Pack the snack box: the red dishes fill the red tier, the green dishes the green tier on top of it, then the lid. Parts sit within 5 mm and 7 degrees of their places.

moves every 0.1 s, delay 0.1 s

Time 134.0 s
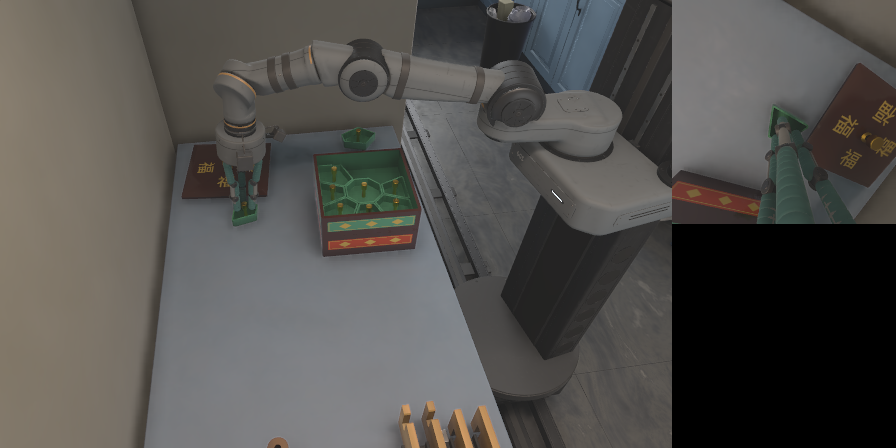C546 R448702460491600496404493526023e513620463

R499503499
hold
R500500500
hold
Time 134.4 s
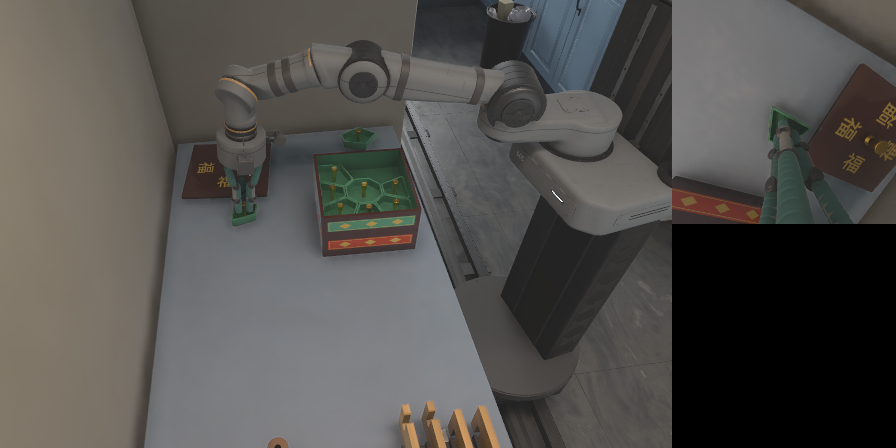C546 R448704460491599496404492527013e513620463

R500500500500500500496
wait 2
R500491500
R500479500
R501464500500504500500
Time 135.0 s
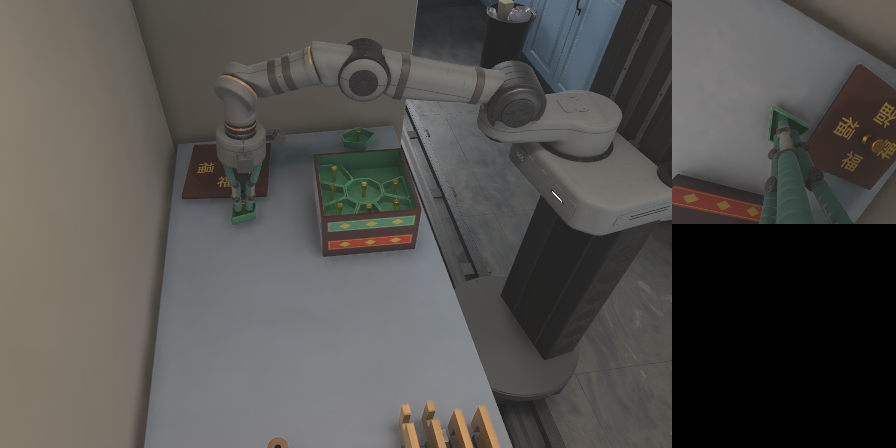C546 R448701460490599496404492526012e513619463

R502455501500508500500
R507458502500513499500
R512466503500517499500
R517474503500518499500
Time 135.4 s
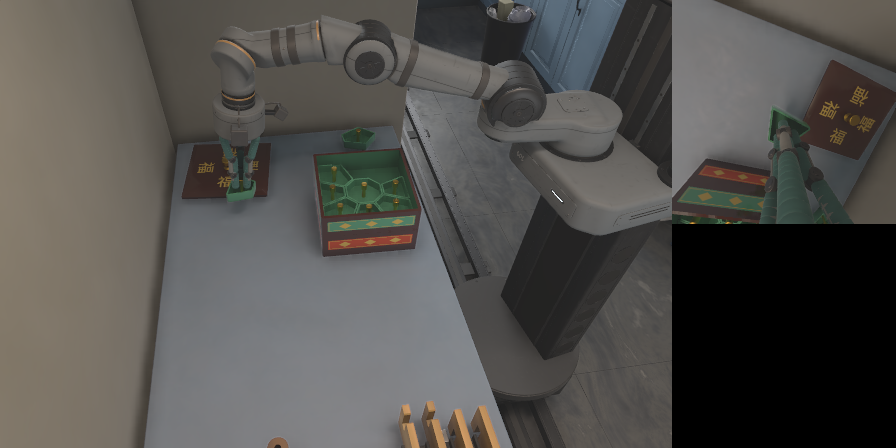C546 R449684460490599497409492541012e515611463

R522478504500518500500
R526482505500518500500e523464491
R528485505500518499500
R529489505501518499500
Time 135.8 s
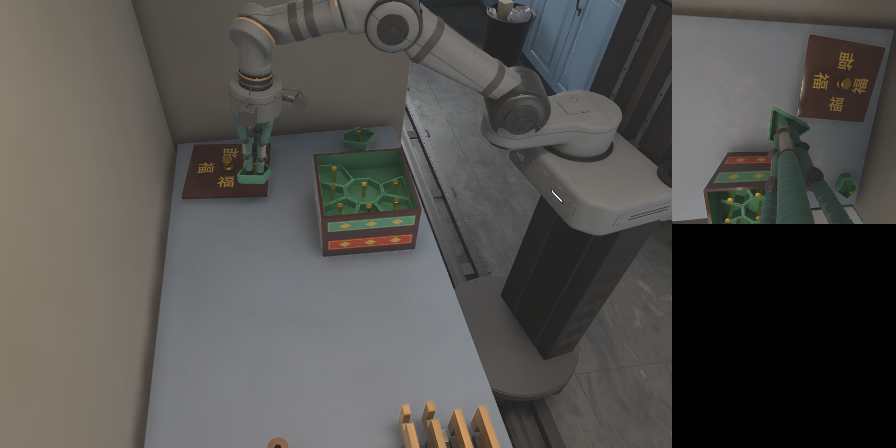C546 R459675463489599499424492564012e524594460

R529492506501518499500
R530494507500518499500
R530495507500518499500
R530496506500518499500
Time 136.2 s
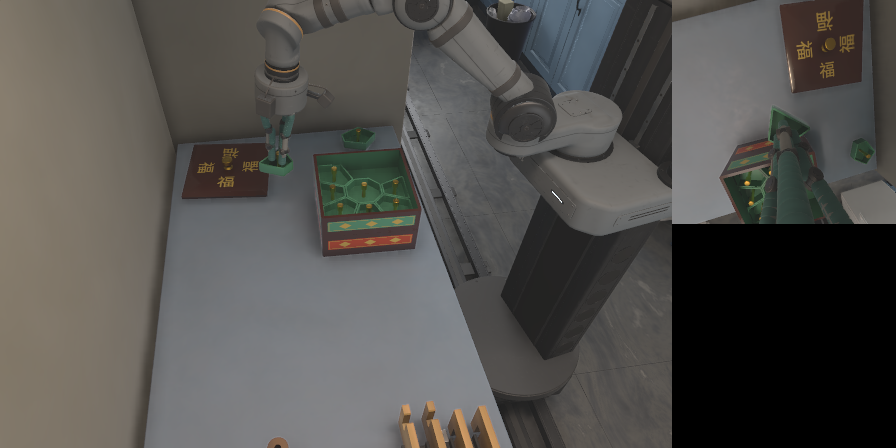C546 R472671465489599503444492583012e535583457

R531497506500518499500
R531498506500518499500
R530498506500518499500
R530498506501518499500
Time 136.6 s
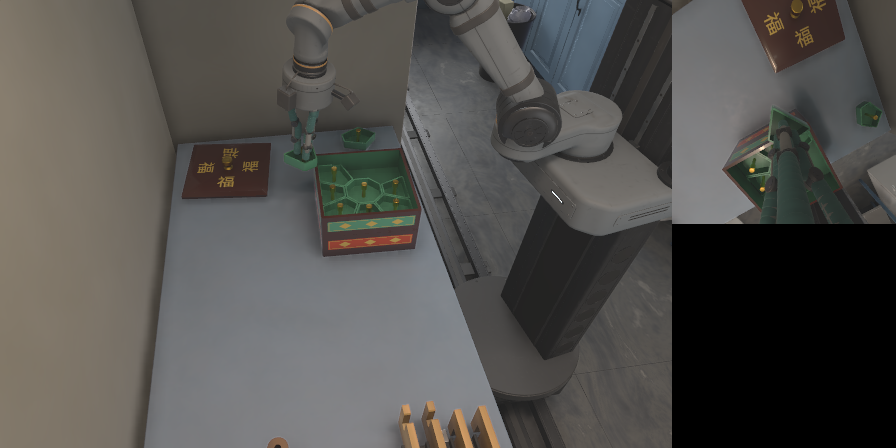C546 R485670468491599505469492595012e545575455

R531498507501518499500
R531498506500518499500
R531499506500518499500
R534500507500517499500
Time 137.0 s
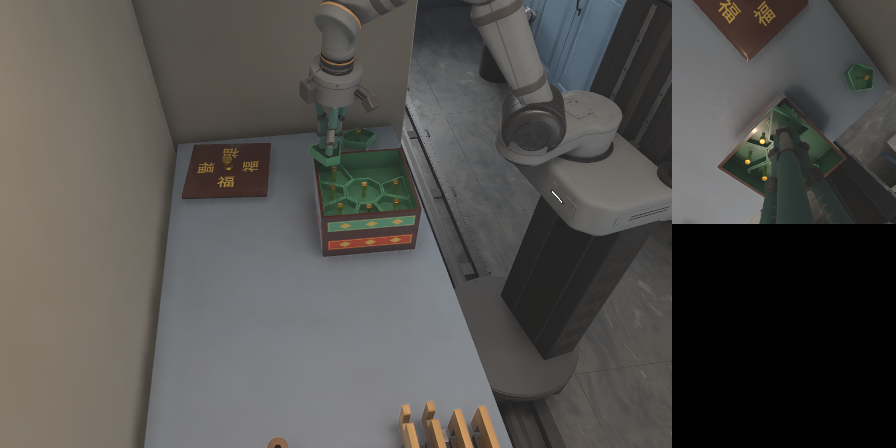C546 R498669471493599508496492600012e555570453

R537501508500515499500
R532503506500510499500
R523505504500505499500
R511504502
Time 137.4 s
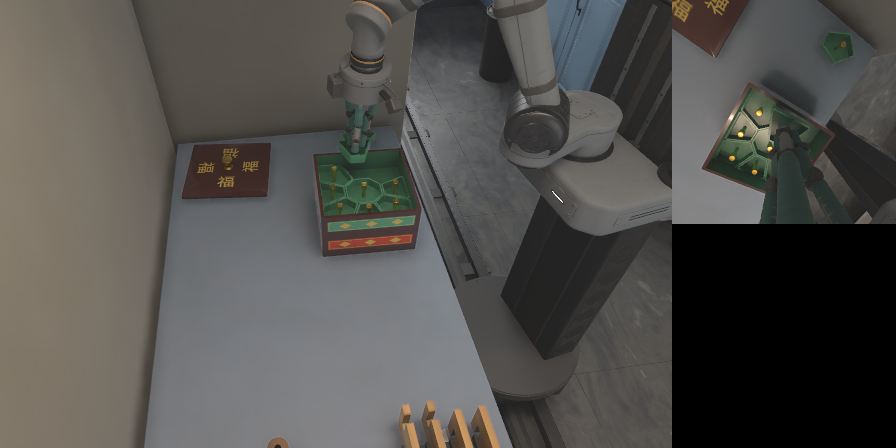C546 R513670474494599509515492599012e564566452

hold
hold
hold
R500504500498501498500
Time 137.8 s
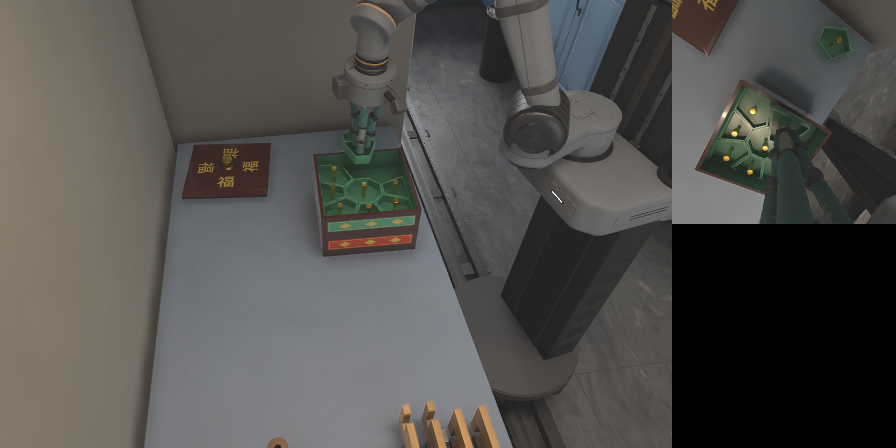C546 R514671474495599509516492598012e565566452

R499509500497502497500
R499515501498501498500
R500520501
R500521500
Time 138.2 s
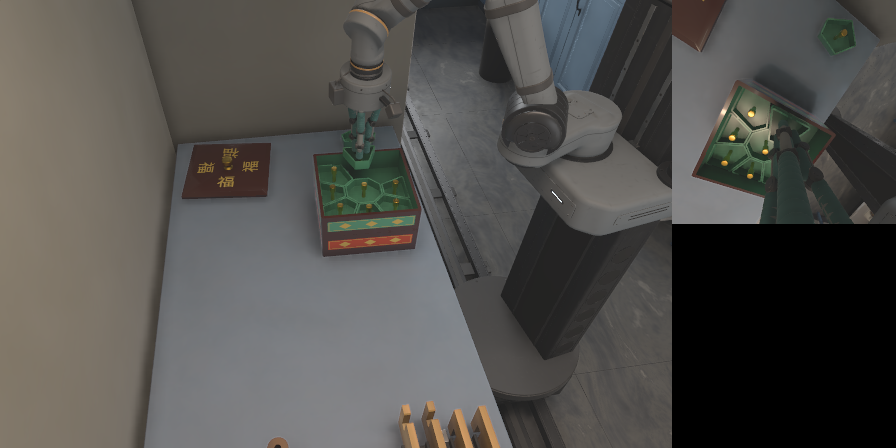C546 R514676475499600506517494598012e561567454

R500520499
R500518500
R499514500
R499510500
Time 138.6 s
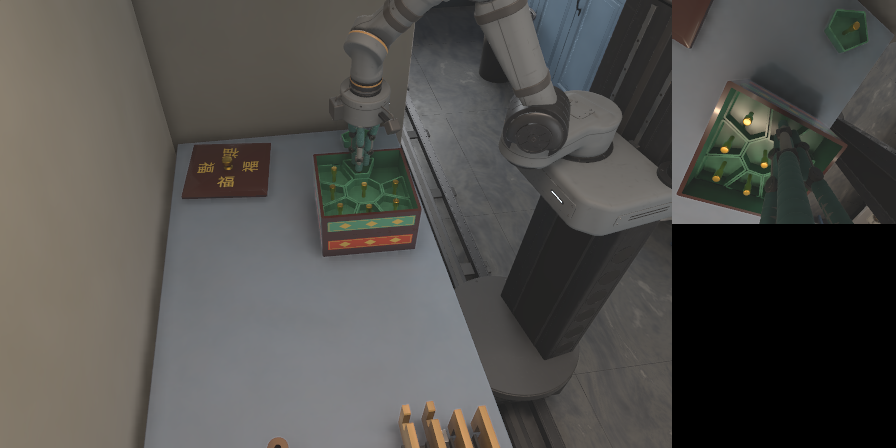C546 R514684475499600506517494598012e557570455

R500506500
hold
R500501500
hold
hold
R500500500
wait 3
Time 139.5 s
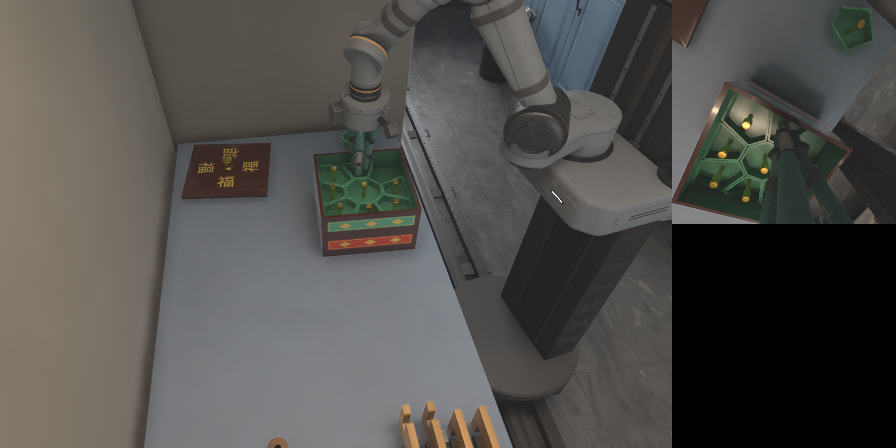C546 R514686475498600506517494598012e555571456

R500500500500500500510
R500500500500500500504
hold
hold
R500497500
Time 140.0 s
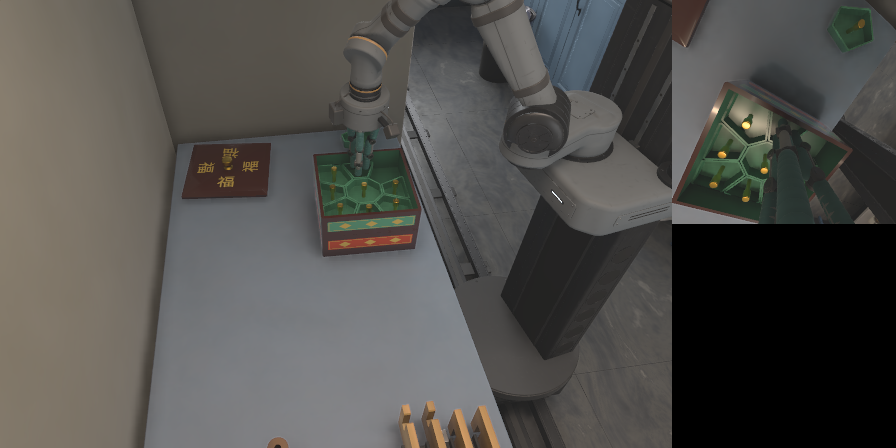C546 R514686475498600506517494598016e555571456

R500488499
R500475499
R501461502
R502462511499501499512
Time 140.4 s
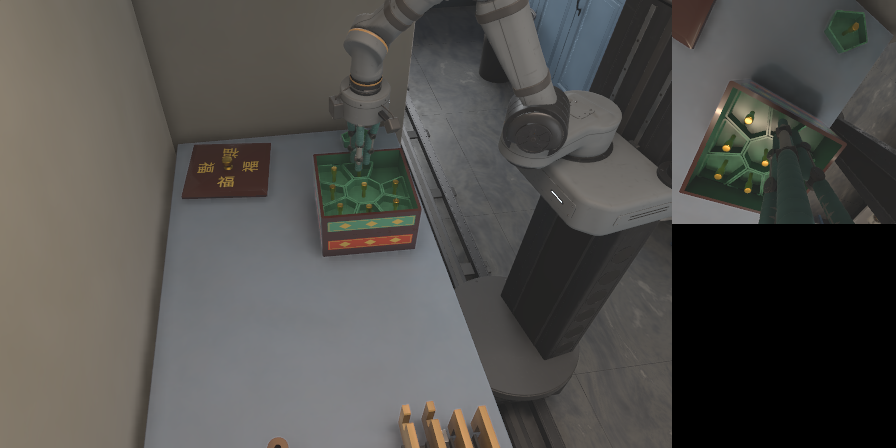C546 R514681474498600506517494598016e558569455

R502483529498502499500
R501506545498503499500
R500519551498503499500
R501522549498503500500
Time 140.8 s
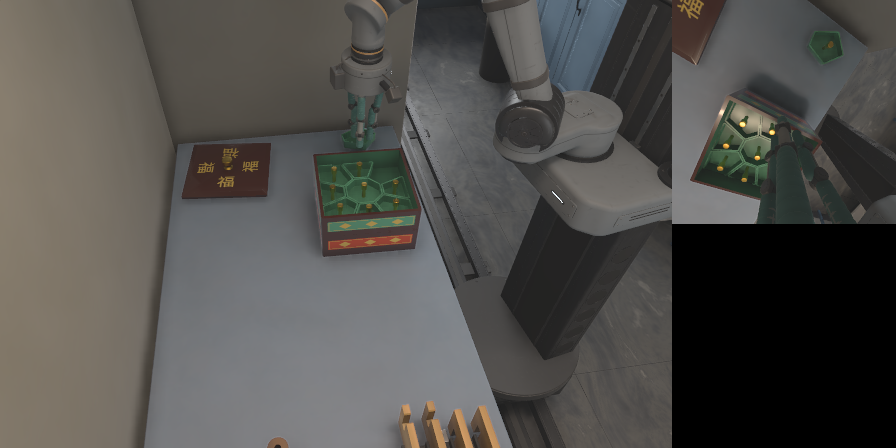C546 R515671483499600505519496598025e561567461

R502523548499503500500
R501523549499503500500
R501523549499503500500
R501522548499502500500
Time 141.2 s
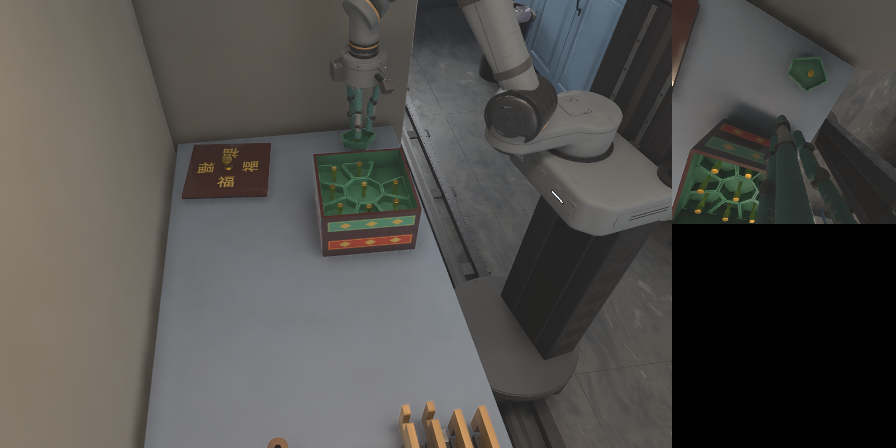C546 R515682507500600501524499597028e553573478

R501522547499502500500
R501522542499502500500
R501521528
R500516514
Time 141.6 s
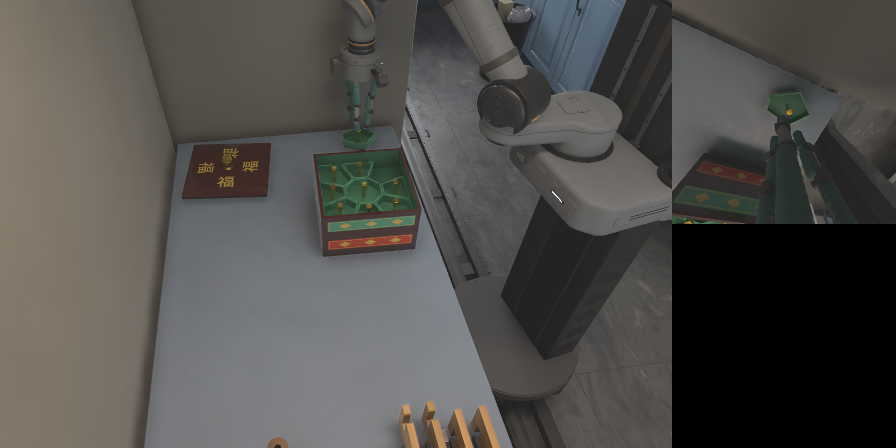C546 R515691525501600499527501596028e548582496

R499507504
hold
hold
hold
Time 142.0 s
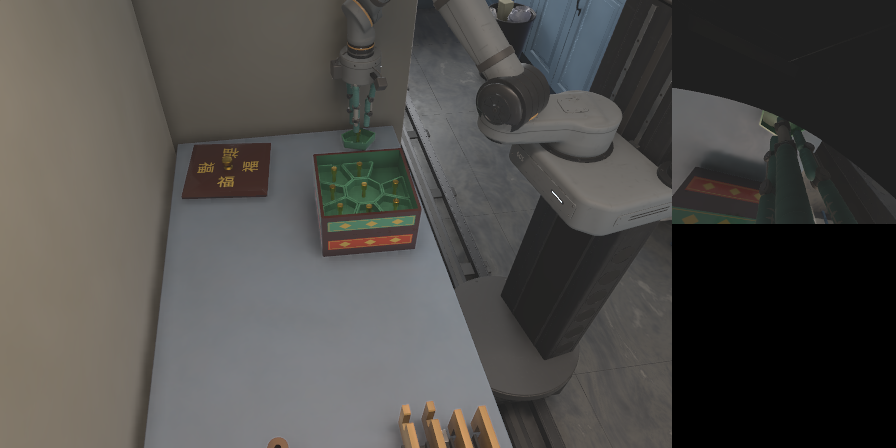C546 R515697531501600499527501596028e546585500

R501507500
R501514500
R500516499
R500515499500501500481
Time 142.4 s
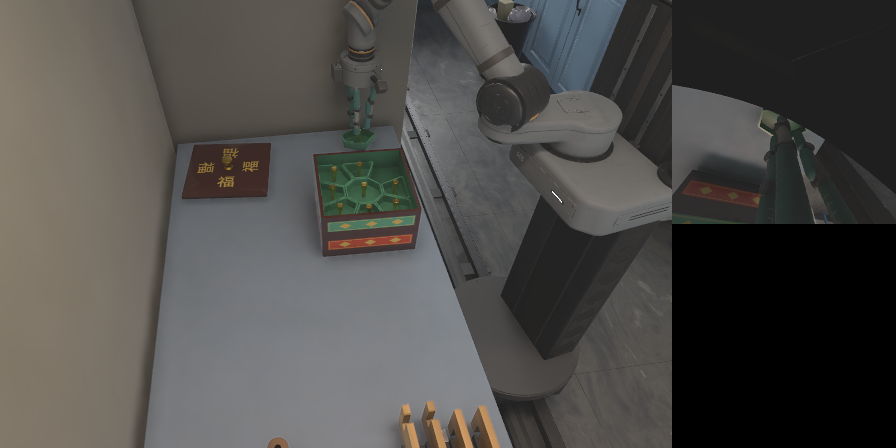C546 R515700531501600499527501596028e546586501

R500510500
hold
hold
R500500500
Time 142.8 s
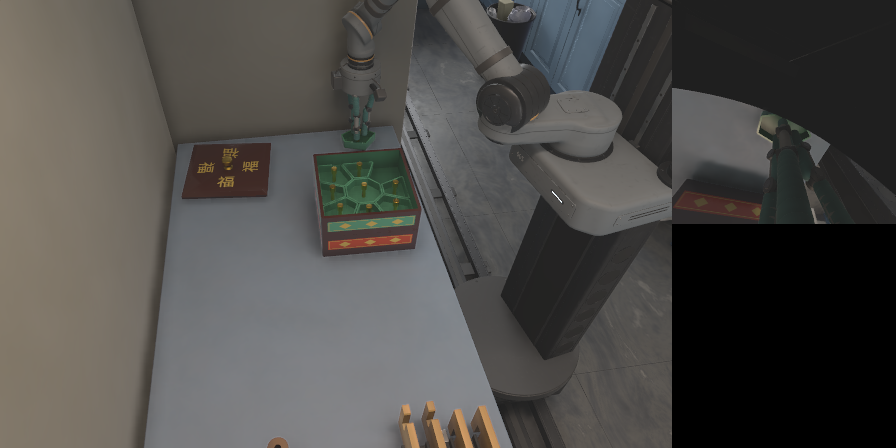C546 R515704531501600499528501596013e544589502

hold
R500500500500500500496
R500498500
R500491500
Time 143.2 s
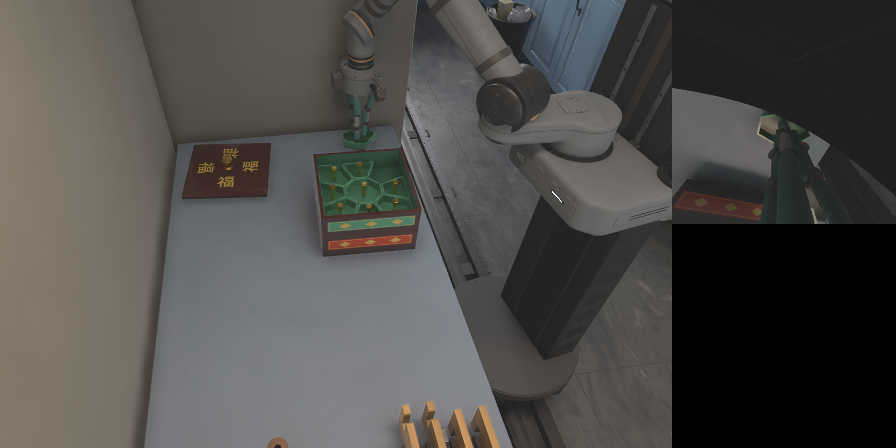C546 R515704531501600499528501596012e544589502

R500482499
R501468495
R503459489
R505459478
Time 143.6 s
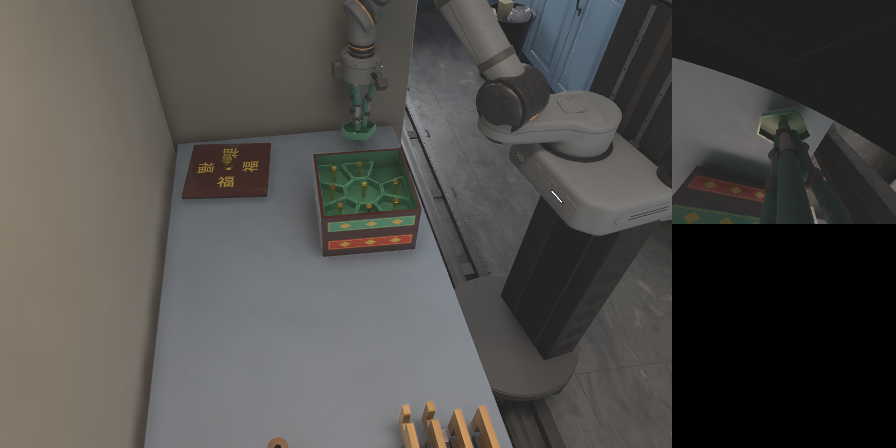C546 R515693530500600499528500596012e547584499

R508465467
R509471460
R510476456499499499500
R510481459499494499500
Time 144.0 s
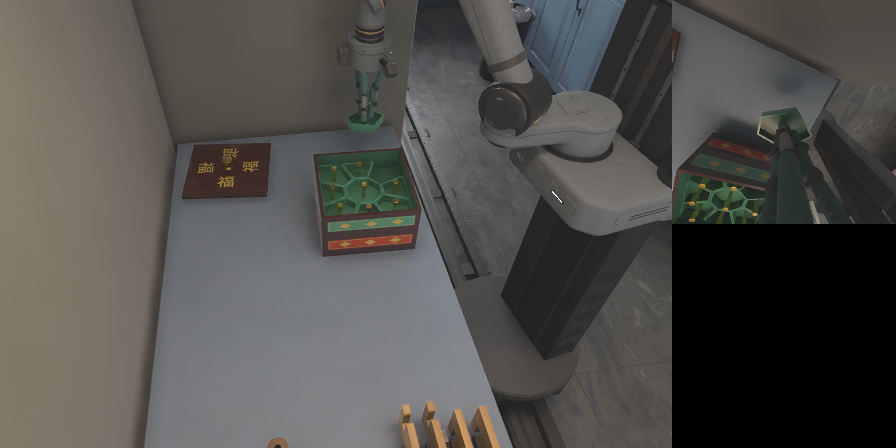C546 R519679515500600500528500596012e555573485

R509485463499488499500
R508488467499485499500
R507490469500483499500
R507491470500482500500
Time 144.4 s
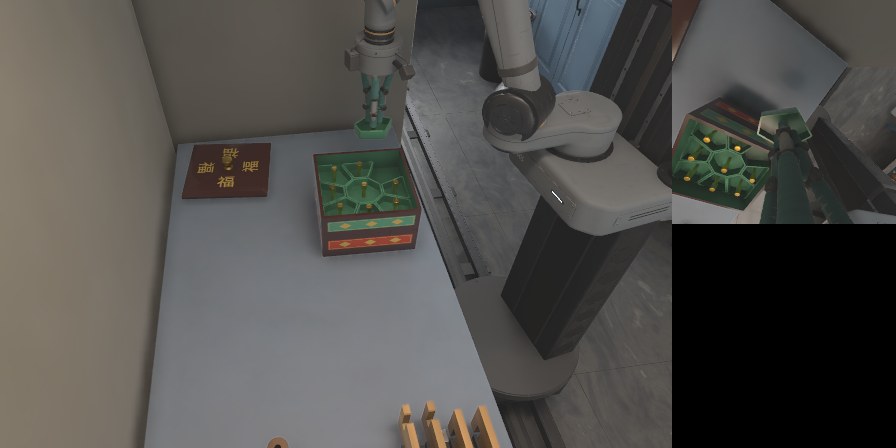C546 R523672499500600499510501599012e562567472

R507491470500483500500
R507491470499483499500
R507493470499483499500
R507496469499483500500
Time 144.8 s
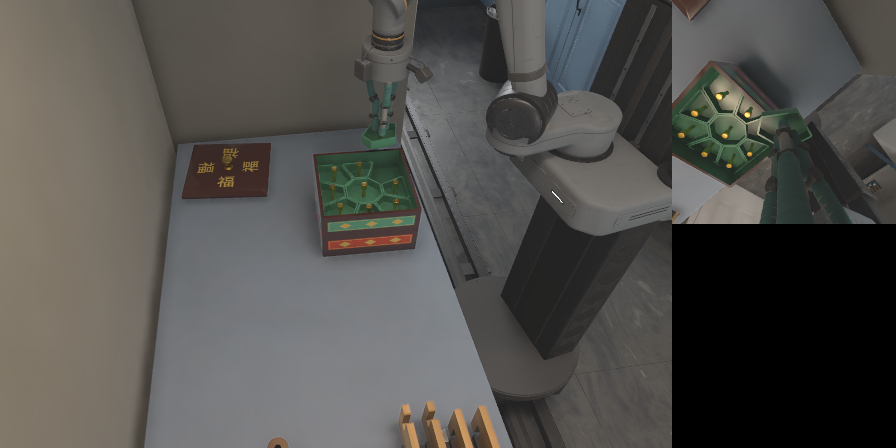C546 R526668486501600500483500599012e568564462

R507499470500484500500
R506505477500489499500
R503510486499495499500
R500508494
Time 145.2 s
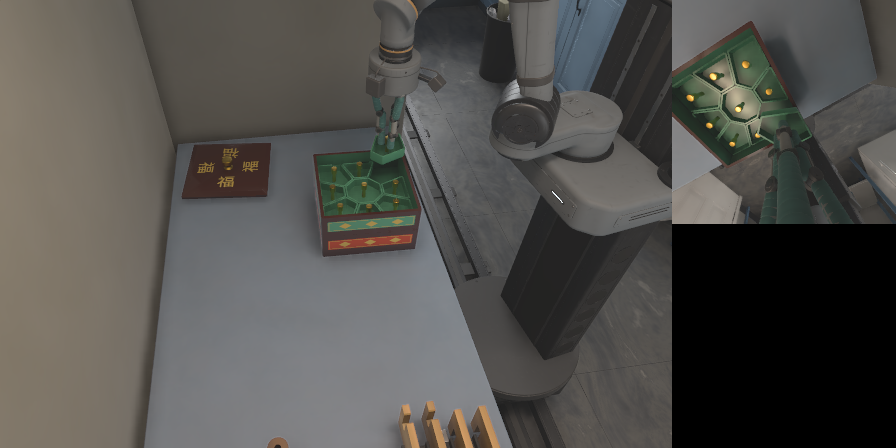C546 R529669475501600500464500593012e573562455

R500503499
hold
hold
R500503500501502500500
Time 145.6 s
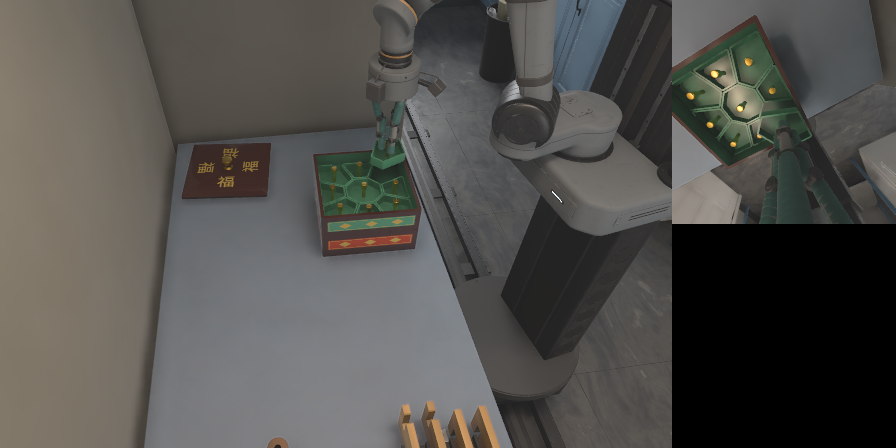C546 R529671474501600499464501593012e572562455

R500508500501503500500
R500514499
R500519499500501500500
R500521500e487506501
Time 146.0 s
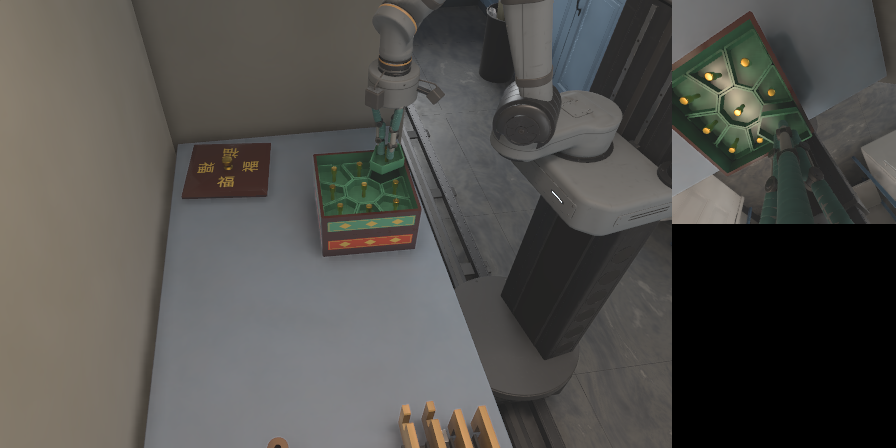C546 R529675474501600500466501594012e570563456

R500520500
R500517500
R501514500
R501510500
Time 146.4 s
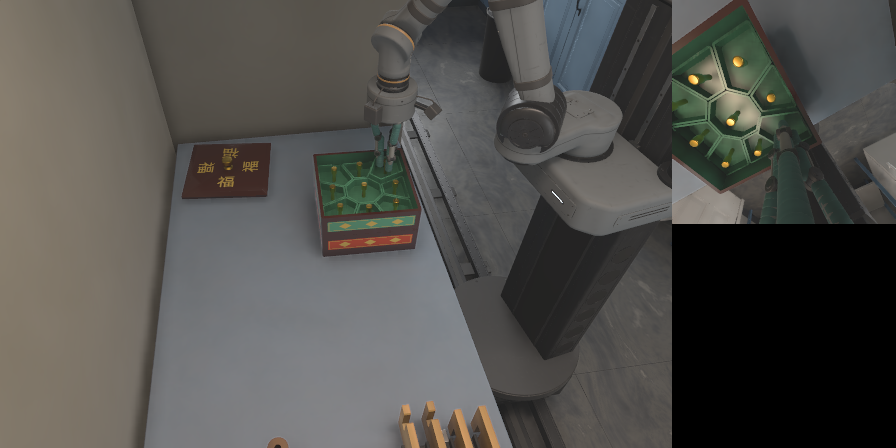C546 R529684474501600500467501594012e564566457

R500506500
R500503500
hold
hold
R500500500500500500510
